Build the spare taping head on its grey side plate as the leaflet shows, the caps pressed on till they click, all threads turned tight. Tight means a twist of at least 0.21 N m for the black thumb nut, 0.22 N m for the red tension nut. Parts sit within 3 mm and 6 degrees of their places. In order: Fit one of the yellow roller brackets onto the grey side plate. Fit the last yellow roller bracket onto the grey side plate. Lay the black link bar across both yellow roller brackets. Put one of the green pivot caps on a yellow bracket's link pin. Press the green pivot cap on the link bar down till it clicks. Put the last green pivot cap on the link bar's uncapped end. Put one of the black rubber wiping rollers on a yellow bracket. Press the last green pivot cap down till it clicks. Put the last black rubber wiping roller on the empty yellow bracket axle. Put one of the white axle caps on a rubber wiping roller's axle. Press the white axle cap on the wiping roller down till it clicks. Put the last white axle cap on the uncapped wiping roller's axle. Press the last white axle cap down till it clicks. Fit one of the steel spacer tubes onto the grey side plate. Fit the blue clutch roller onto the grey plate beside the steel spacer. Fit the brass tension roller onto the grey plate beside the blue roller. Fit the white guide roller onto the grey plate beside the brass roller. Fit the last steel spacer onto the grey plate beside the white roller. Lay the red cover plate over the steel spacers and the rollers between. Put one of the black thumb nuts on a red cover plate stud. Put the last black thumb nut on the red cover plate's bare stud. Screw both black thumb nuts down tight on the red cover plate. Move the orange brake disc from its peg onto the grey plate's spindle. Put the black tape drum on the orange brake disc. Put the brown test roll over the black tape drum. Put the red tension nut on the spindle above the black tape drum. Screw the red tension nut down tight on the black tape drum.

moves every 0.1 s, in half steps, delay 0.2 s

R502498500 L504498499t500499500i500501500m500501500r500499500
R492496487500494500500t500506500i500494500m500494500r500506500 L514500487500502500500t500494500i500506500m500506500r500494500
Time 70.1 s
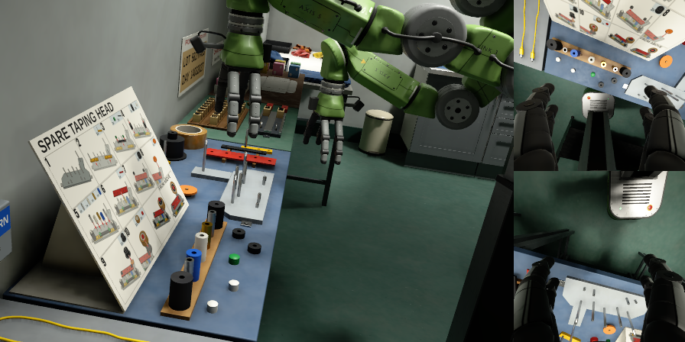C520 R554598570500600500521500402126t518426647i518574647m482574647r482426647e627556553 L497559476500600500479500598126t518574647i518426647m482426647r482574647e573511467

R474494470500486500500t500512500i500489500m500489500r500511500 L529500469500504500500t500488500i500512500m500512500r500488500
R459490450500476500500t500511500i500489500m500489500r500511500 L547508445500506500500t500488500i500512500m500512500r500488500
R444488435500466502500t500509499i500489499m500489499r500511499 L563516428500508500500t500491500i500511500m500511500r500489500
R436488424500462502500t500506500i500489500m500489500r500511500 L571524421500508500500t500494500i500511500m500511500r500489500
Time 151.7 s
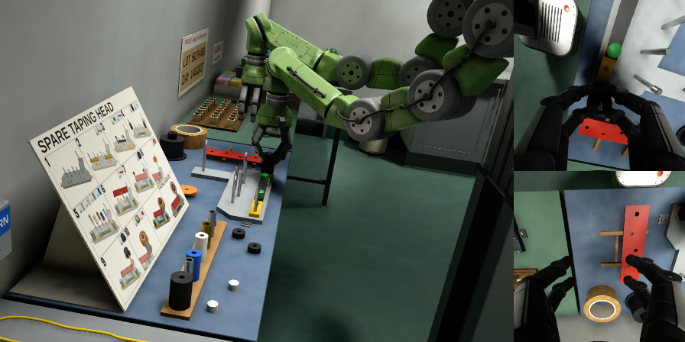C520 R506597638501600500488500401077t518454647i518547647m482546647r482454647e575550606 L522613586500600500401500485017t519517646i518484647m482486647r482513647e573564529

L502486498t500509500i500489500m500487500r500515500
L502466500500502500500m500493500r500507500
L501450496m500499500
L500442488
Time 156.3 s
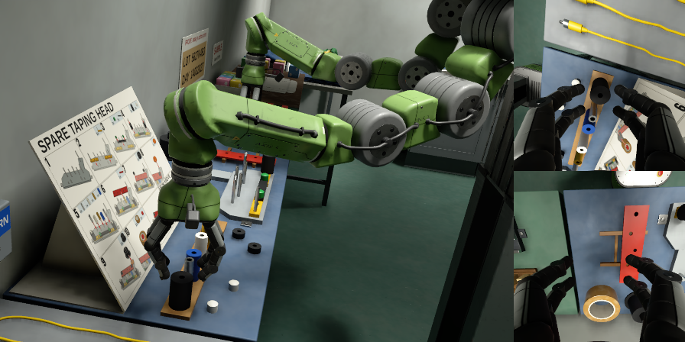C520 R506597637501600500488500401077t518454647i518547647m482546647r482454647e575550606 L484609430500600500401501486042t519529646i518471646m482470646r482530647e555554461

Lt500499500i500501500m500501500r500498500
L500504500t500496500i500505500m500505500r500495500
L498512500
L500522500t500496500m500505500r500495500
L502526500t500496500i500504500m500505500r500495500
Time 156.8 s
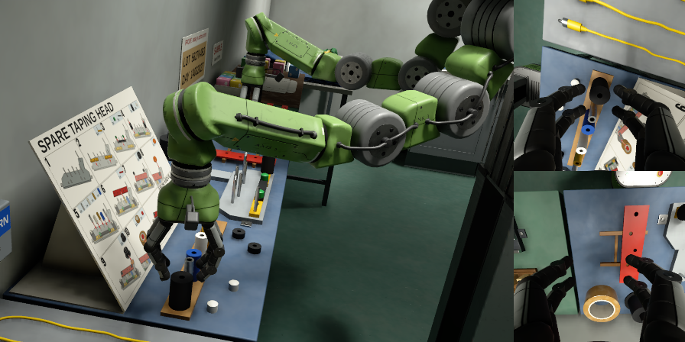C520 R506597637501600500488500401077t518454647i518547647m482546647r482454647e575550606 L484610430501600500401501486038t519527646i518473646m482473646r482527647e555554461

L502522500t500496500i500504500m500505500r500495500
L502514502t500496500i500504500m500505500r500495500
L504506501t500496500i500504500m500505500r500495500
L504502501t500496500i500504500m500505500r500495500
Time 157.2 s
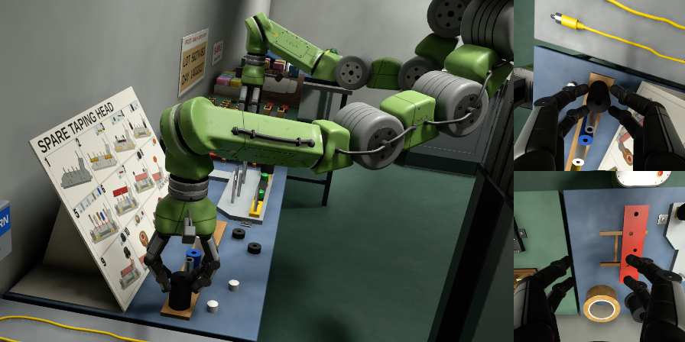C520 R506597637501600500488500401077t518454647i518547647m482546647r482454647e575550606 L484615430501600500401501486028t519522646i518478646m482478646r482522647e554555461

Lt500496500i500504500m500505500r500495500
Lt500496500i500504500m500505500r500495500
Lt500496500i500504500m500505500r500495500
Lt500496500i500505500m500505500r500495500
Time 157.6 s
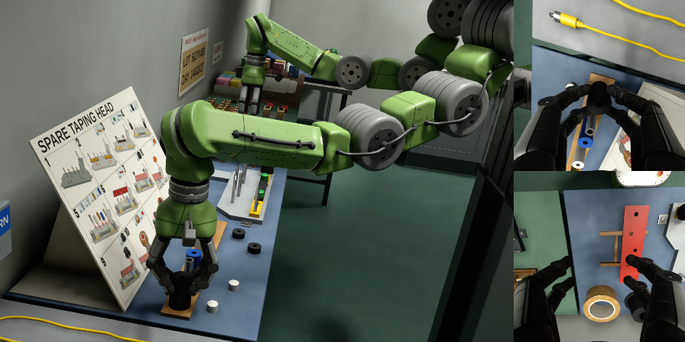C520 R506597637501600500488500401077t518454647i518547647m482546647r482454647e575550606 L484616430500600500401500486019t519517646i518482646m482484646r482516647e555555461

Lt500499500i500502499m500502499r500498499
L502484500t500496498i500508497m500508497r500492497
L502466502t500491496i500514494m500514494r500486494
L503442506t500489495i500516493m500516493r500484492
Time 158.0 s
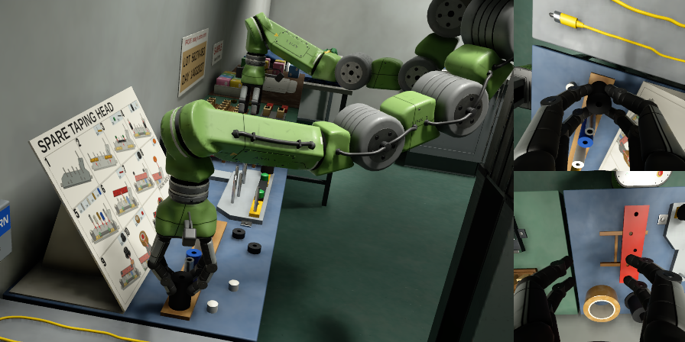C520 R506597637501600500488500401077t518454647i518547647m482546647r482454647e575550606 L484616430501600500401501486016t519515647i518483647m482486647r482514647e555555461

L506424511i500515494r500484493
L514418532m500514494
L523422559
L528438580
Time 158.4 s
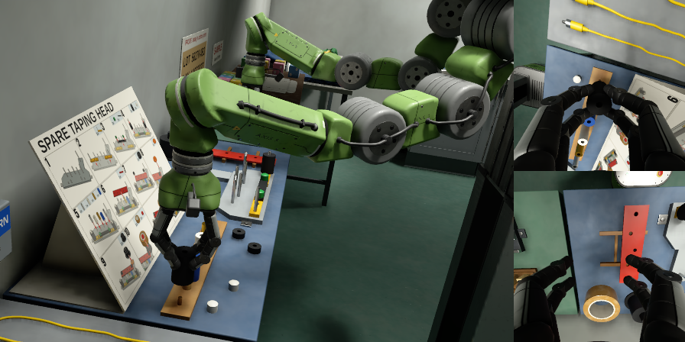C520 R506597637501600500488500401077t518454647i518547647m482546647r482454647e575550606 L484603432500600500401500485012t519513645i518485646m482488646r482512646e555553462

L533454594
L534470602
L534480604
L536486603
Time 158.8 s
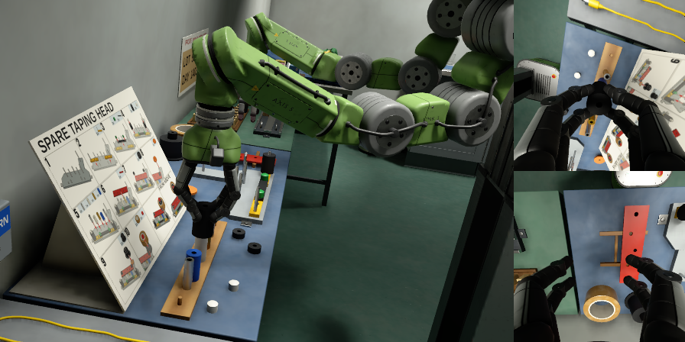C520 R506597637501600500488500401077t518454647i518547647m482546647r482454647e575550606 L490591450499600500401499486012t519513645i518485646m482488646r482512646e560551470

L536492603
L536498603
L537502605
L536504603
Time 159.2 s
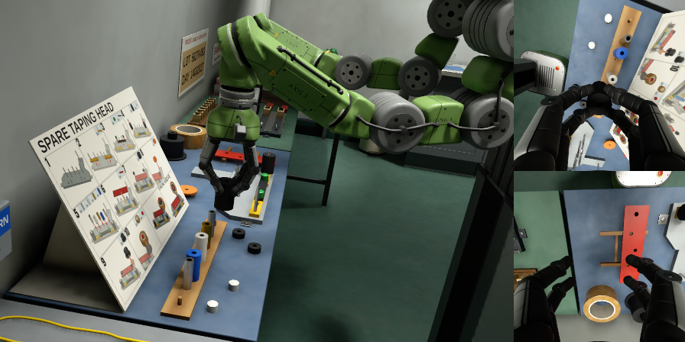C520 R506597637501600500488500401077t518454647i518547647m482546647r482454647e575550606 L498588472500600500401500485012t519513645i518485646m482488646r482512646e569553480

L536508603
L536512603
L536514601
L533514598
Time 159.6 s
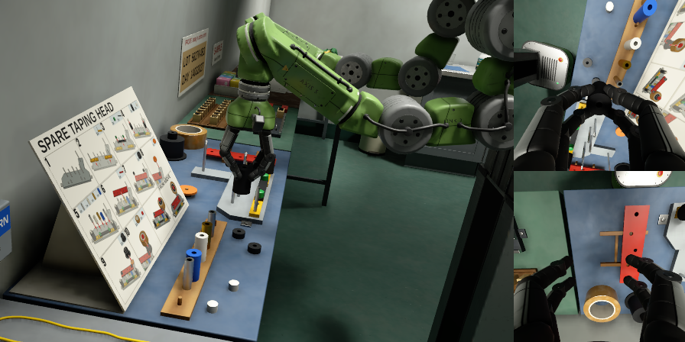C520 R506597637501600500488500401077t518454647i518547647m482546647r482454647e575550606 L506590495500600500401500485012t519513645i518485646m482488646r482512646e577555488

L532518592
L527520574
L519518551
L511510527
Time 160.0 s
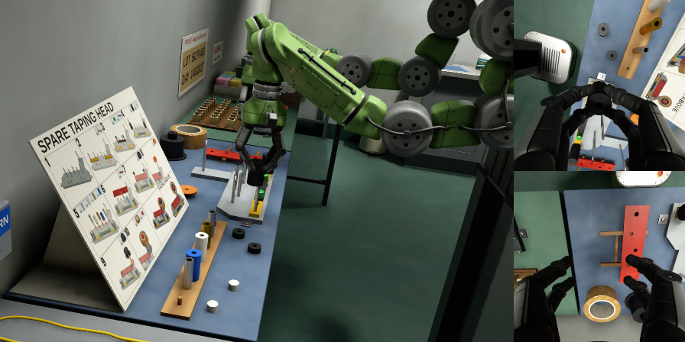C520 R506597638501600500488500401077t518454647i518547647m482546647r482454647e575550606 L512593513500600500401500486012t519513645i518485646m482488646r482512646e581558495

Le513466496
L504500497
hold
hold
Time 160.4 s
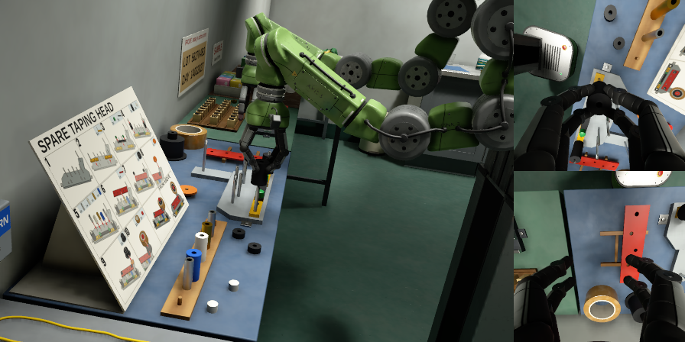C520 R506597638501600500488500401077t518454647i518547647m482546647r482454647e575550607 L514596521500600500401500486012t519513645i518485646m482488646r482512646e582561497

hold
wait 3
L501498496
hold
hold
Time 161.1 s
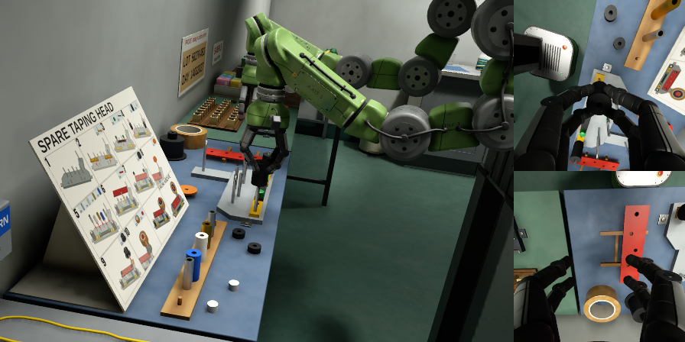C520 R506597638501600500488500401077t518454647i518547647m482546647r482454647e575550607 L514596521500600500401500486012t519513645i518485646m482488646r482512646e582561497

hold
L504504497
L504508497
L504508497e500504500
L502506498e500500500
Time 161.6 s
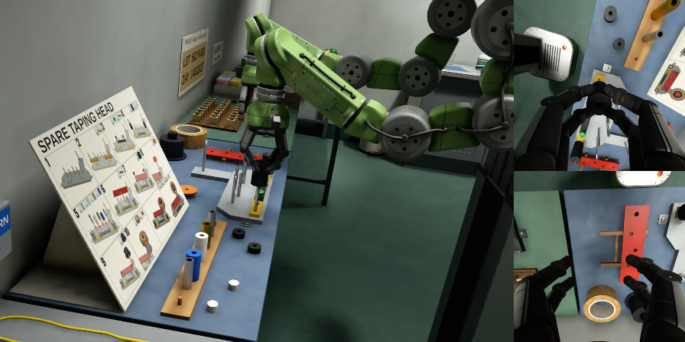C520 R506597638501600500488500401077t518454647i518547647m482546647r482454647e575550607 L514596520500600500401500486012t519513645i518485646m482488646r482512646e582561497

L502506500e500500500
L502506500e500502500
Le500502500
hold
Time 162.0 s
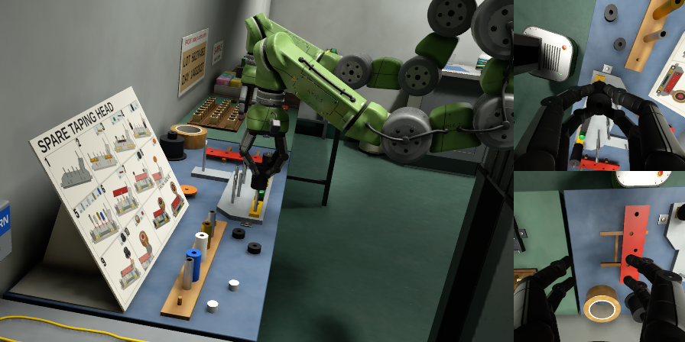C520 R506597638501600500488500401077t518454647i518547647m482546647r482454647e575550606 L514598520500600500401500486011t519513645i518485646m482488646r482512646e583561496

hold
hold
hold
L504500499
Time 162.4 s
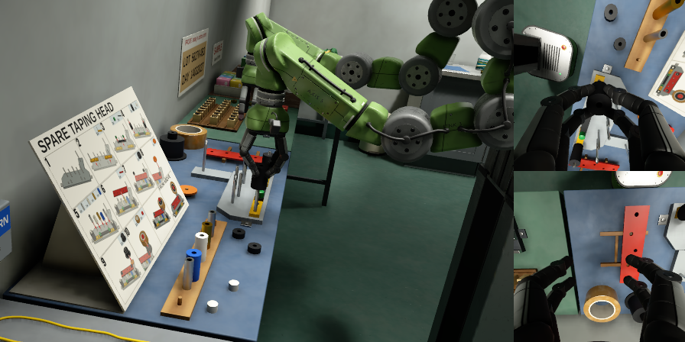C520 R506597638501600500488500401077t518454647i518547647m482546647r482454647e575550606 L514598520500600500401500485011t519513645i518485646m482489646r482512646e583561496

L504492499
L502488498
L502484498
hold
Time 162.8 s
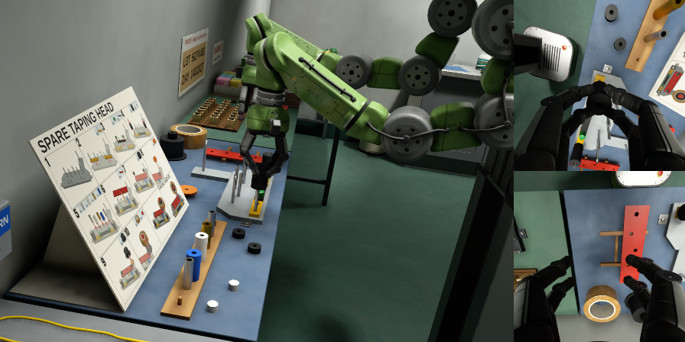C520 R506597638501600500488500401077t518454647i518547647m482546647r482454647e575550607 L514597520500600500401501485011t519513645i518485646m482488646r482512646e583561496

L504494499
hold
hold
hold
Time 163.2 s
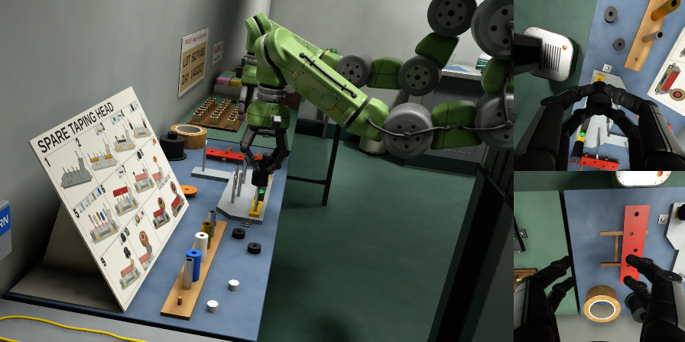C520 R506597638501600500488500401077t518454647i518547647m482546647r482454647e575550606 L514595520500600500401500486011t519513645i518485646m482488646r482512646e583559497

L502504498
L502508498502500502500
L502510498
L502508500t499492497i501514495m501514494r501485494
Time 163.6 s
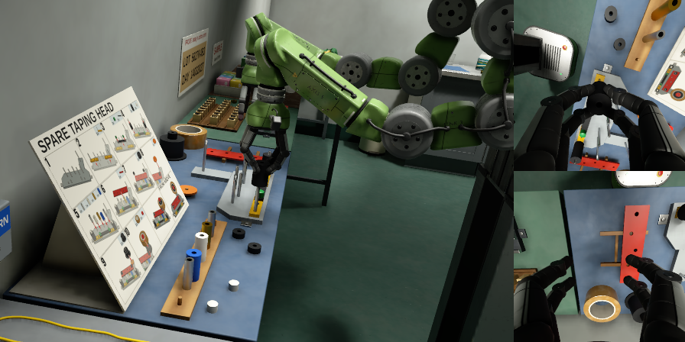C520 R506597638501600500488500401077t518454647i518547647m482546647r482454647e575550606 L514596520500600500401500486011t519513645i518485646m482488646r482512646e583560497

L502506500
L502504498
L502504498
hold
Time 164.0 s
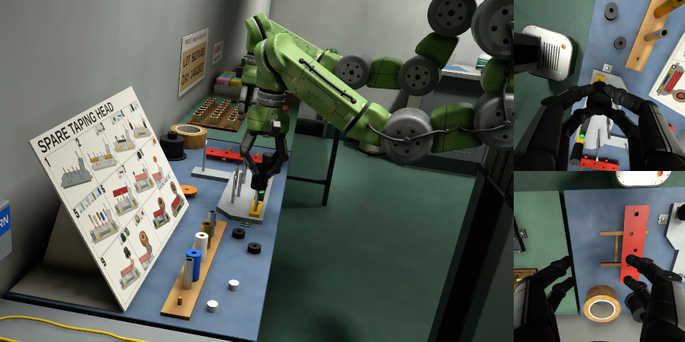C520 R506597638501600500488500401077t518454647i518547647m482546647r482454647e575550606 L514598520500600501401500486012t519513646i518486646m482488646r482512646e583562496

hold
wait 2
L504516497
L502536498e504516499
L502550498
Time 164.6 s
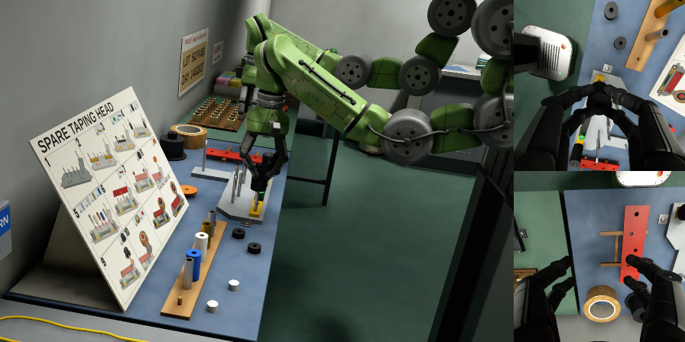C520 R506597638501600500488500401077t518454647i518547647m482546647r482454647e575550606 L514599520500600501401500486012t519513646i518486646m482488646r482512646e583562496

L502554500
L502544500
L502530498
L504514497
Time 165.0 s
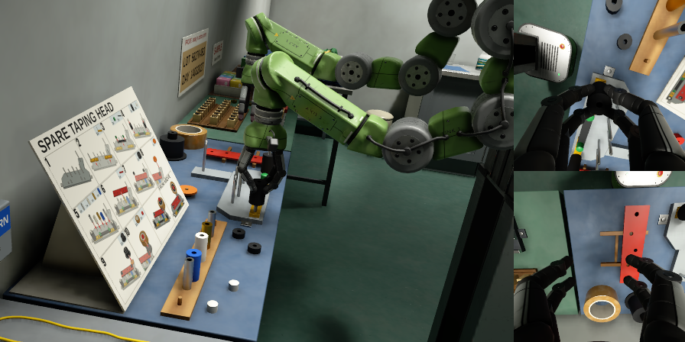C520 R506597638501600500488500401077t518454647i518547647m482546647r482454647e575550606 L514609520500600501401500485012t519513646i518486646m482488646r482512646e585567496

hold
hold
Lt500496498i501507497m501507497r501492497
L502500498500498500500t500499500i500501500m500501500r500499500
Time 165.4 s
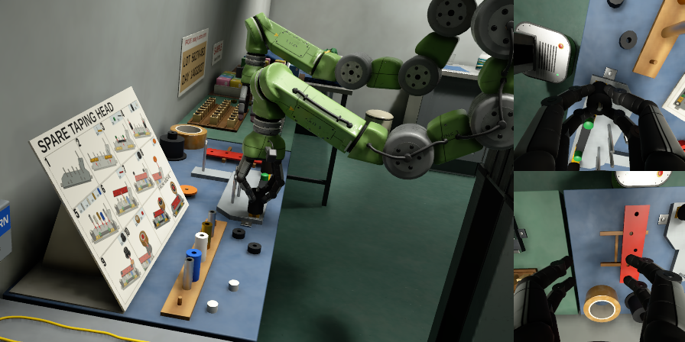C520 R506597638501600500488500401077t518454647i518547647m482546647r482454647e575550606 L514613520500600501401500485012t519513646i518486646m482488646r482512646e586570495

Lt500501500i500499500m500499500r500501500
Lt500502500i500499500m500499500r500502500
Lt500502500i500498500m500498500r500502500
L502496500t500503500i500497500m500497500r500503500
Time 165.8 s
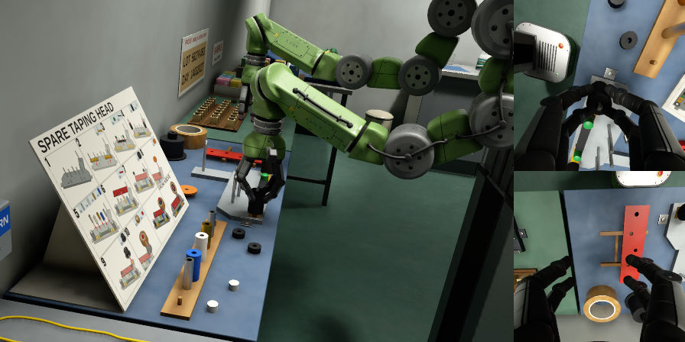C520 R506597638501600500488500401077t518454647i518547647m482546647r482454647e575550606 L514613520500600501401500485014t519514646i518484646m482487646r482513647e586570496

L502478500t500510500i500490500m500489500r500511500
L502460498500502500500t500510500i500490500m500487500
L501448494t500507500i500494500m500491500
L500446486
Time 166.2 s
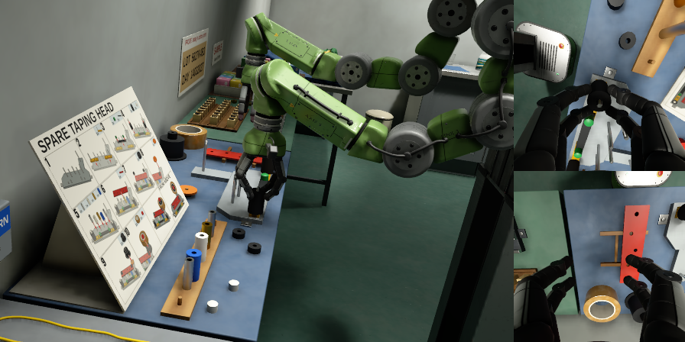C520 R506597638501600500488500401077t518454647i518547647m482546647r482454647e575550606 L514610520500600501401500485027t519521646i518479646m482481646r482520646e585569496

L497462458
L493480428
L490500406
L488514398
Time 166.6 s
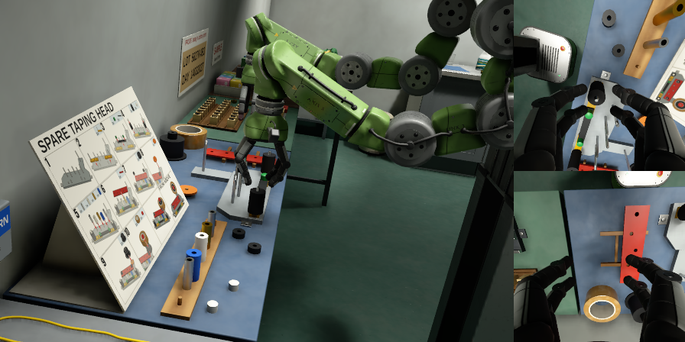C520 R506597638501600500488500401077t518454647i518547647m482546647r482454647e575550606 L514601514500600501401500486035t519526646i518474646m482474646r482525646e584563495

L488522397
L488526398498500500500
L489528400
L489530402
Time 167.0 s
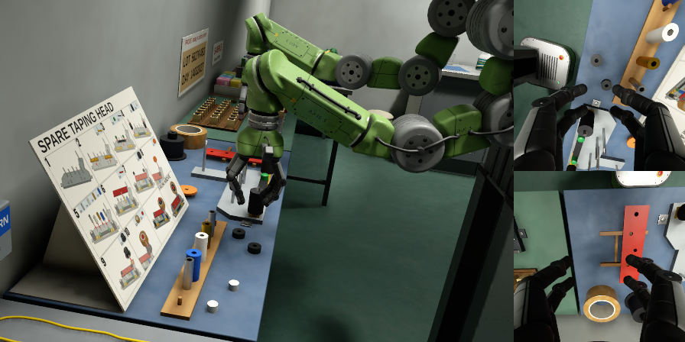C520 R506597637501600500488500401077t518454647i518547647m482546647r482454647e575550606 L510604492500600502401501486035t519526646i518474646m482474646r482525646e585563489

L489534402
L489536404
L490536408
L491536414
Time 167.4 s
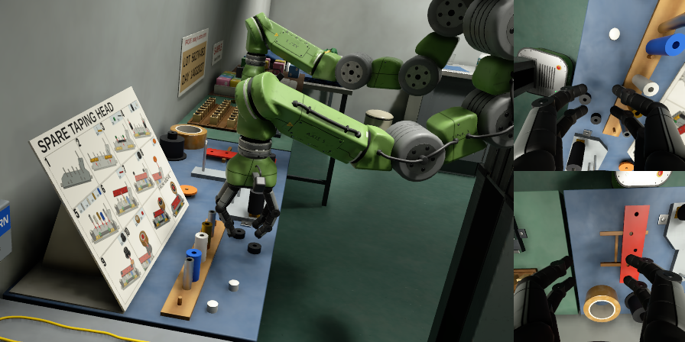C520 R506597638501600500488500401077t518454647i518547647m482546647r482454647e575550606 L507612471500600501401501486035t519526646i518474646m482474646r482525646e582566483

L493534434
L497526458
L500514480
L501502496
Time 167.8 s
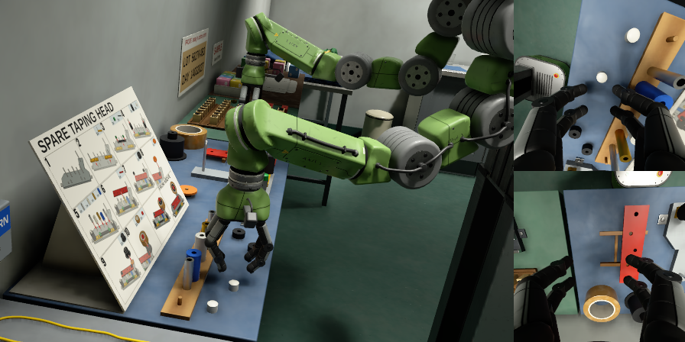C520 R506597637501600500488500401077t518454647i518547647m482546647r482454647e575550606 L505619454501600501401501486035t519526646i518474646m482474646r482525646e578567477

hold
L502498502498500500500
hold
hold
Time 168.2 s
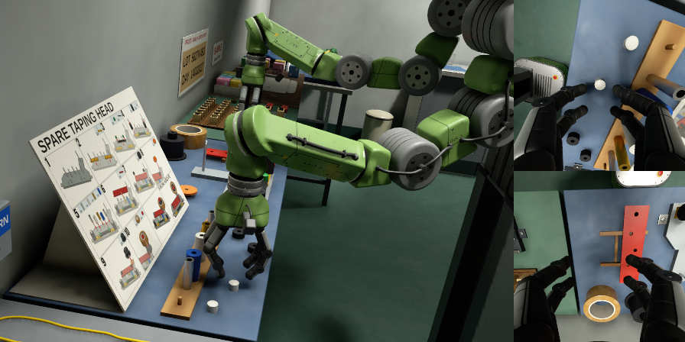C520 R506597637501600500488500401077t518454647i518547647m482546647r482454647e575550606 L505621453500600501401500485035t519526646i518474646m482474646r482525646e578568476

L500506498t500496500i500504500m500504500r500495500
L500514498
L502518500i500504500m500504500
L502516500t500496500i500504500m500504500r500495500
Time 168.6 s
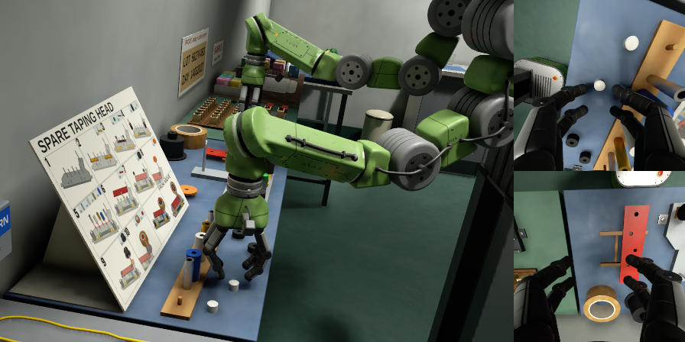C520 R506597637501600500488500401077t518454647i518547647m482546647r482454647e575550606 L505622453500600500401500485032t519524646i518476646m482476646r482524646e578568476

L502514500i500504500m500504500r500495500
L502508500t500496500i500504500m500504500r500495500
Lt500496500i500504500m500504500r500495500
Li500504500m500504500r500495500
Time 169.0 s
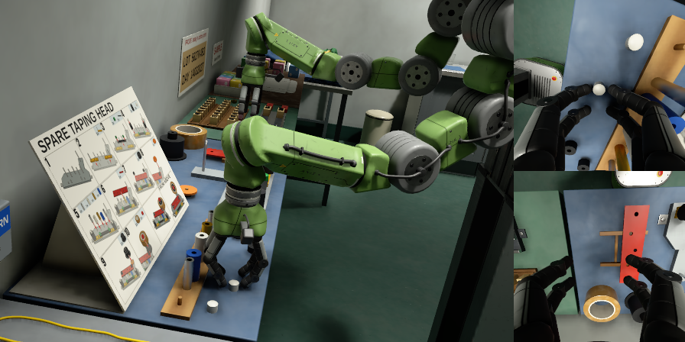C520 R506597637501600500488500401077t518454647i518547647m482546647r482454647e575550606 L505625453500600500401500486023t519519646i518481646m482480646r482518647e578569476

L504500499t500497500i500504500m500504500r500495500
Lt500496500i500504500m500504500r500495500
Lt500501500i500499500m500504500r500495500
Li500499500m500504500r500495500
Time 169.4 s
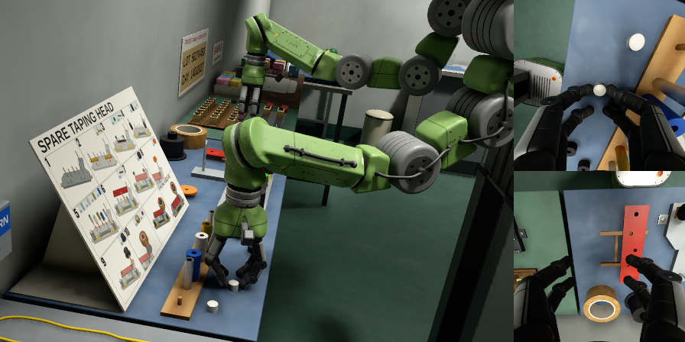C520 R506597637501600500488500401077t518454647i518547647m482546647r482454647e575550606 L505626453500600500401500485016t519516646i518484646m482485646r482512647e578569476

Lm500504500r500495500
Lm500504500r500495500
Lm500504500
Lt500501500m500505500
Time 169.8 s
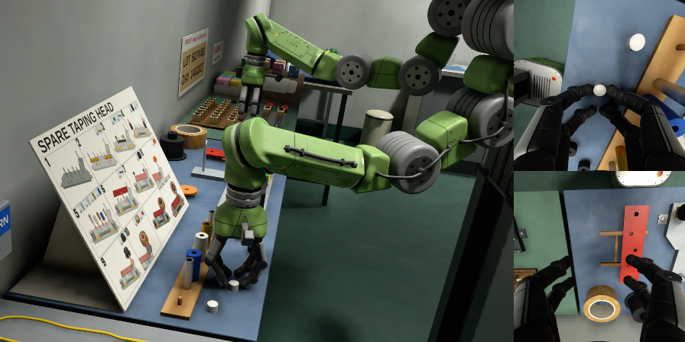C520 R506597637501600500488500401077t518454647i518547647m482546647r482454647e575550606 L505626453500600500401500485018t519517646i518483647m482489646r482508647e578569476

Lm500505500
Lt500499500i500503499m500503499r500496499
L502500500500498500500t500494498i500510496m500509495r500490495
Lt500499500i500502500m500504499r500498499
L500496502m500503499r500496499
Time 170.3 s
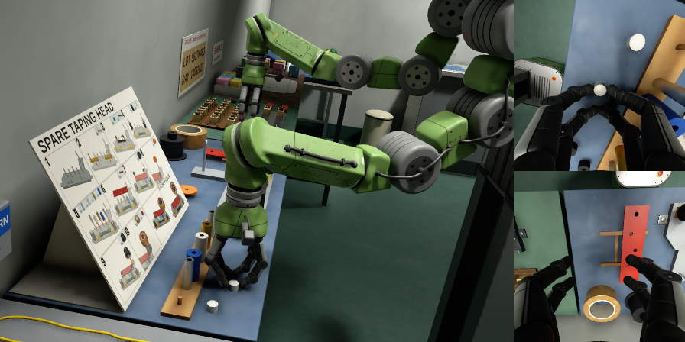C520 R506597637501600500488500401077t518454647i518547647m482546647r482454647e575550606 L505626453500600500401500485017t519517646i518484646m482492647r482505647e578569476

L501482506t500495498i500506498m500510496r500491496
L504468511500502500500t500491496i500514494m500516492r500484492
L506454533t500489496i500516493m500518491r500482490
L508448557
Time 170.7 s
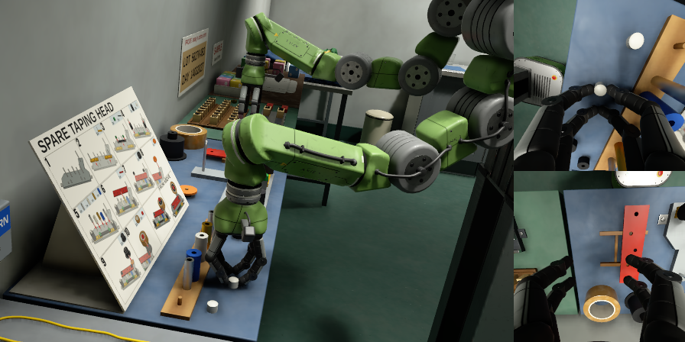C520 R506597637501600500488500401077t518454647i518547647m482546647r482454647e575550606 L505623454500600500401500485014t519516646i518486646m482493647r482505647e578569476

L512450579i500514494r500483491
L512454593
L513460599
L514468601
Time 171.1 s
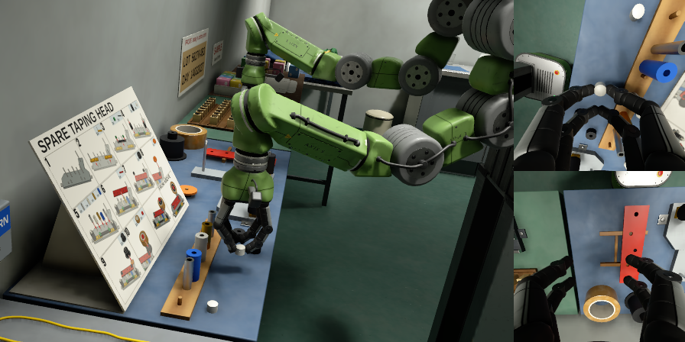C520 R506597637501600500488500401077t518454647i518547647m482546647r482454647e575550606 L507613467500600500401500485013t519515646i518487645m482493646r482504646e581567480

L512472603
L512474602
L514476603
L514480605
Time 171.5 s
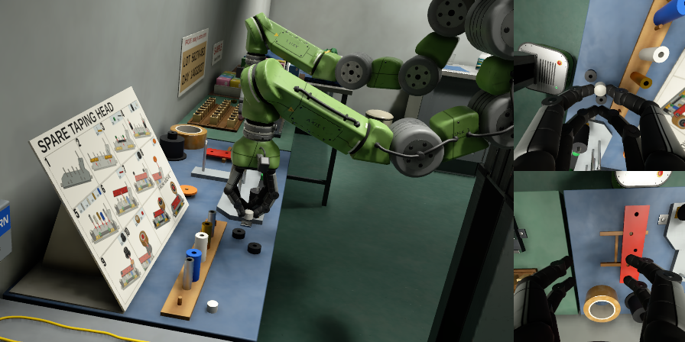C520 R506597637501600500488500401077t518454647i518547647m482546647r482454647e575550606 L509606490500600500401500485013t519515646i518487645m482493646r482504646e584565487

L514482603
L514482603
L514484603
L514486605
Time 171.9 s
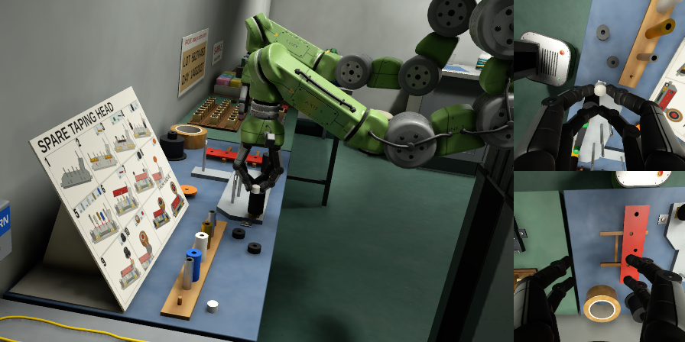C520 R506597638501600500488500401077t518454647i518547647m482546647r482454647e575550606 L512602513500600499401500485013t519515646i518487645m482493646r482504646e583563493

L512486603
L514488603
L514490605
L514492603
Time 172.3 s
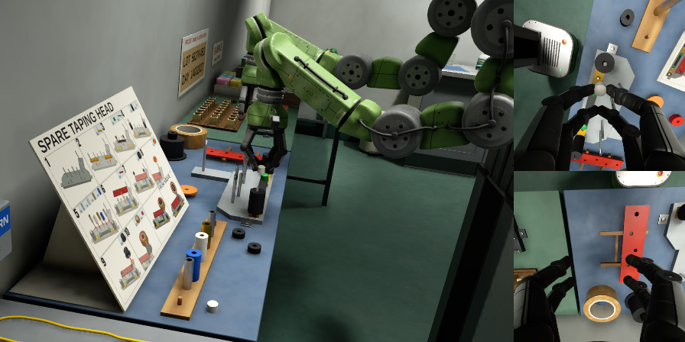C520 R506597638501600500488500401077t518454647i518547647m482546647r482454647e575550606 L515599533500600499401500485013t519515646i518487645m482493646r482504646e581562502

L514492603
L514492603
L514496603
L514498603
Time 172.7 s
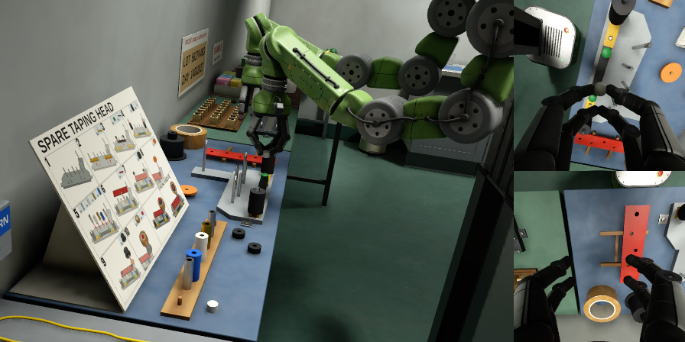C520 R506597638501600500488500401077t518454647i518547647m482546647r482454647e575550606 L518598556500600499401500485013t519515646i518487645m482493646r482504646e576560513

L513502599
L510506590
L507512566
L507516541
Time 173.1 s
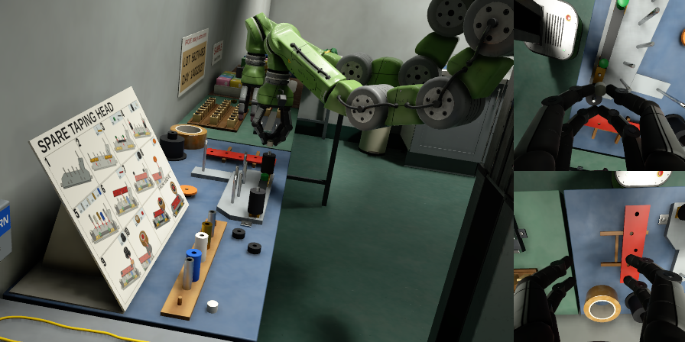C520 R506597638501600500488500401077t518454647i518547647m482546647r482454647e575550606 L521598582501600499401501485013t519515646i518487645m482493646r482504646e572557527

L503510518
hold
L501498496
Le505470493
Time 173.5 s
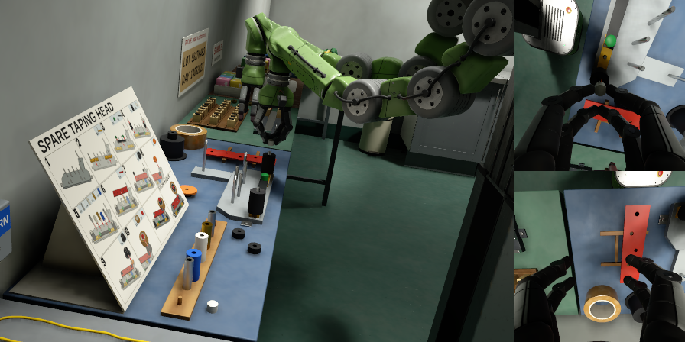C520 R506597638501600500488500401077t518454647i518547647m482546647r482454647e575550606 L522601591500600500401500485013t519515646i518487645m482493646r482504646e571555534

hold
hold
L504506497504500501500
L505514495509500503500
